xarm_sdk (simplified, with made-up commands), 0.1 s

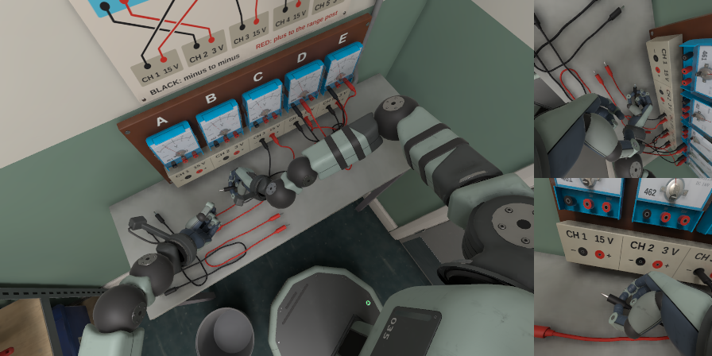R 547 -131 21, 38 50 -78, 76 -65 -4, 1, tips 15 28 90, 16 46 91, 6 36 54, -9 35 49. L 501 -51 167, 6 -100 -6, -4 -6 100, 12, tips 14 -22 90, 15 -56 92, 5 -37 62, -8 -33 55. Base. Camera 301 22 762, 23 -30 -93, -81 -58 -1
right.set_servo_cartesian([547.0, -131.0, 20.6, -176.7, -38.7, 47.2])
right.set_gripper_position(11)
right.move_thumb(14.6, 27.8, 90.0)
right.move_index(15.6, 46.4, 91.2)
right.move_middle(5.6, 36.5, 54.4)
right.move_ring(-8.9, 34.5, 49.4)
left.set_servo_cartesian([501.1, -50.8, 166.6, 93.4, -2.8, 3.2])
left.set_gripper_position(122)
left.move_thumb(14.2, -22.4, 90.4)
left.move_index(14.5, -56.4, 91.6)
left.move_middle(5.3, -36.7, 62.0)
left.move_ring(-8.3, -33.4, 55.3)
base.move(0.0, 0.0, 0.0)

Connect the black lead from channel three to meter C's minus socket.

right.set_servo_cartesian([534.0, -147.0, 49.5, -165.3, -42.6, 31.0])
right.set_gripper_position(0)
right.move_thumb(15.6, 35.8, 86.0)
right.move_index(17.6, 38.4, 87.2)
right.move_middle(5.6, 37.0, 53.6)
right.move_ring(-8.9, 35.5, 47.4)
left.set_servo_cartesian([500.7, -50.8, 166.8, 93.4, -2.8, 3.2])
left.set_gripper_position(120)
left.move_thumb(14.3, -22.5, 90.4)
left.move_index(14.2, -57.2, 91.5)
left.move_middle(5.3, -36.8, 62.1)
left.move_ring(-8.3, -33.4, 55.4)
base.move(0.2, -0.1, 0.0)
